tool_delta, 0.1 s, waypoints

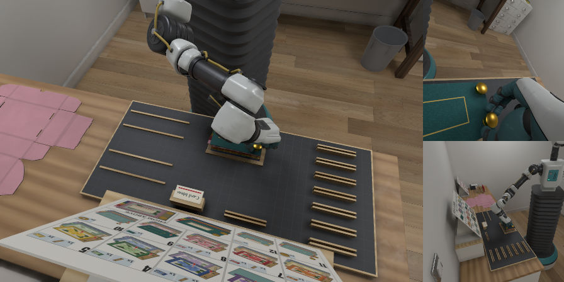R 114 648 394, 0 100 -1, 85 0 52, 24, tips 16 27 124, 24 65 125, 6 66 125, -10 40 66, -22 39 60. Base. Camera 725, -2 85 53, 100 3 0

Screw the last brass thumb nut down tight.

R500502499500501484493t499502500i500495500m500496500l500500500 B500500500
